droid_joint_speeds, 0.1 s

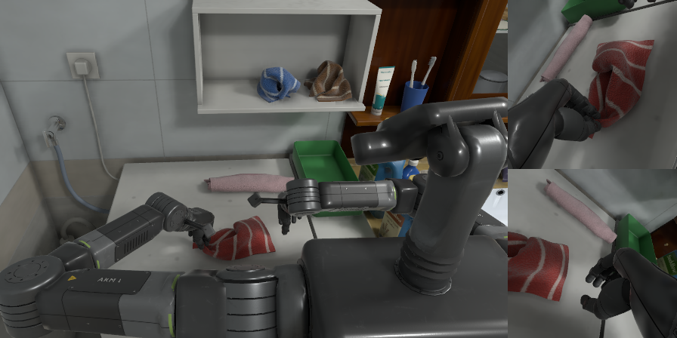R joints 78 1 -86 101 37 -102 94, 428 104 85, 5 0 -100, 100 -3 5, 21, tips 15 29 124, 21 65 126, 4 65 126, -13 66 122, -27 68 109. L joints 50 81 -63 117 74 -41 6, 421 318 32, 3 -2 -100, -85 52 -4, 0, tips 13 -39 125, 19 -54 127, 3 -52 126, -12 -47 122, -28 -49 109. Torso joints 293. Base. Camera -301 249 786, 81 -7 -58, -6 -100 3

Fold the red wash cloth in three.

[0.15, -0.30, -0.31, -0.31, 0.12, 0.00, 0.43, 0.76, 0.000, 0.000, 0.000, 0.000, 0.000, 0.000, 0.000, 0.000, 0.000, 0.000, 0.000, 0.000, 0.000, 0.000, 0.000, -0.03, 0.07, 0.00, 0.00, -0.03, 0.05, 0.11, 1.00, 0.000, 0.000, 0.000, 0.000, 0.000, 0.000, 0.000, 0.000, 0.000, 0.000, 0.000, 0.000, 0.000, 0.000, 0.000, 0.002, 0.000, 0.000, 0.00]
